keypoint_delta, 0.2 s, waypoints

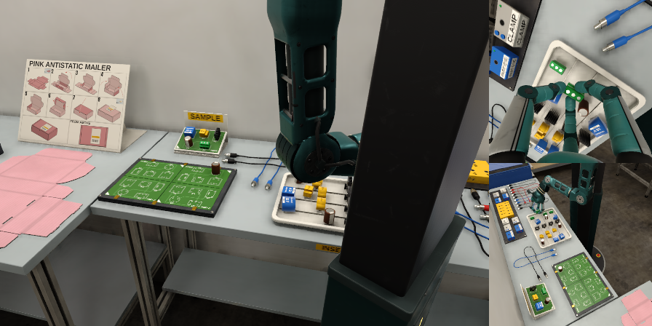R 391 463 715, 6 97 24, -23 24 -94, 18, tips 0 -17 151, 15 9 152, -15 9 152. Base. Camera 534, 0 49 87, 100 1 0

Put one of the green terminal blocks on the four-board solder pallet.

R463482504490504486499497513t500505498i490495495m510495495 B500500500
